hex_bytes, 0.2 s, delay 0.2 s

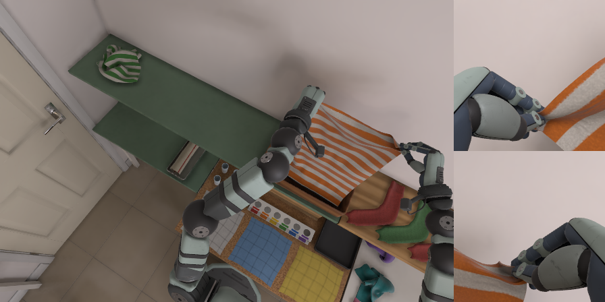R 504 588 297, -30 48 82, 34 -75 56, 0, tips 13 37 104, 18 41 105, 3 39 105, -10 38 102. L 277 571 433, 37 67 64, -33 75 -58, 0, tips 12 -39 103, 19 -42 105, 3 -37 104, -11 -38 102. Base. Camera 1431, 5 91 42, 100 -6 0

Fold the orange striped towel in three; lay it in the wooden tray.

78C7FF88E80380A80EFFF8008008008008008008008008008008008008038018B77F67F27FCFFF800800800800800800800800800800800800800800800
